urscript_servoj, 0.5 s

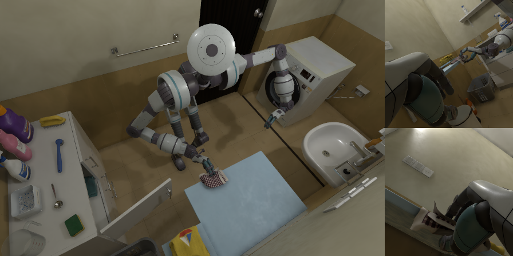R joints 3 28 -30 120 -119 -50 121, 506 -149 789, 97 -5 -23, 24 0 97, 34, tips 22 30 154, 30 84 154, 6 85 154. L joints 25 92 -47 90 5 72 41, 412 506 766, 15 -63 -76, -21 74 -65, 24, tips 21 -36 153, 30 -80 154, 6 -81 154. Torso joints 414. Base. Camera 813 -607 2055, -45 36 -82, 55 83 6
servoj([0.0570, 0.4952, -0.5202, 2.0970, -2.0786, -0.8735, 2.1092]) # right
rq_move(183) # right
set_thumb([0.022, 0.030, 0.154]) # right
set_index([0.030, 0.084, 0.154]) # right
set_middle([0.006, 0.085, 0.154]) # right
servoj([0.4304, 1.6090, -0.8234, 1.5786, 0.0842, 1.2583, 0.7081]) # left
rq_move(203) # left
set_thumb([0.021, -0.036, 0.153]) # left
set_index([0.030, -0.080, 0.154]) # left
set_middle([0.006, -0.081, 0.154]) # left
set_torso([0.414])
set_base([0.000, 0.000, 0.0000])

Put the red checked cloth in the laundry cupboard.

servoj([0.0635, 0.4996, -0.5254, 2.0843, -2.0912, -0.8886, 2.1233]) # right
rq_move(128) # right
set_thumb([0.022, 0.017, 0.154]) # right
set_index([0.030, 0.102, 0.154]) # right
set_middle([0.006, 0.099, 0.155]) # right
set_index([0.030, -0.081, 0.154]) # left
